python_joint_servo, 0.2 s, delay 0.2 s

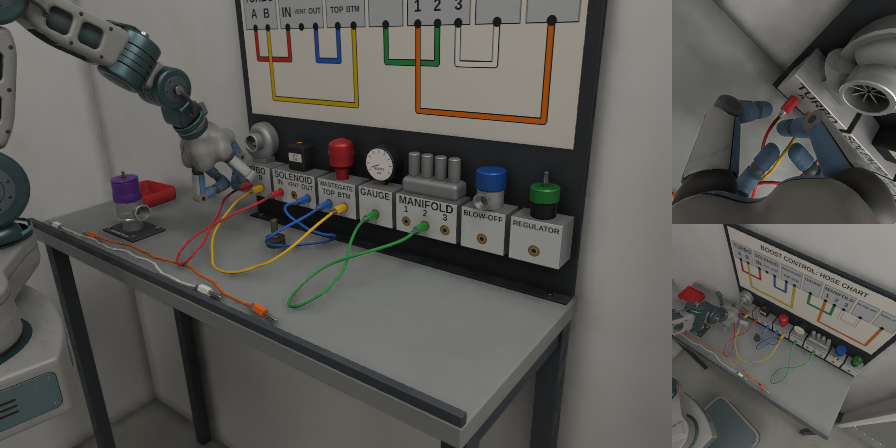R joints -62 58 8 123 -8 16 88, 581 227 99, 52 17 -84, 21 -97 -7, 35, tips 0 -34 158, 0 0 151, 0 20 124, -21 0 124. Torso joints 560. Base. Camera 60 -771 431, 57 74 -36, 78 -63 -5
arm.servo_j([-1.089, 1.011, 0.133, 2.153, -0.137, 0.285, 1.531])
arm.gripper.move(0.035)
arm.move_thumb(0.000, -0.034, 0.158)
arm.move_index(0.000, 0.000, 0.151)
arm.move_middle(0.000, 0.020, 0.124)
arm.move_ring(-0.021, 0.000, 0.124)
torso.move(0.560)
base.move(0.000, 0.000, 0.000)

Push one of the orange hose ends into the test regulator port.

arm.servo_j([-1.137, 1.111, -0.051, 2.287, -0.095, 0.312, 1.653])
arm.gripper.move(0.034)
arm.move_thumb(0.000, -0.033, 0.158)
arm.move_index(0.001, 0.000, 0.151)
arm.move_middle(0.000, 0.021, 0.125)
arm.move_ring(-0.020, 0.000, 0.124)
base.move(0.000, 0.000, -0.001)
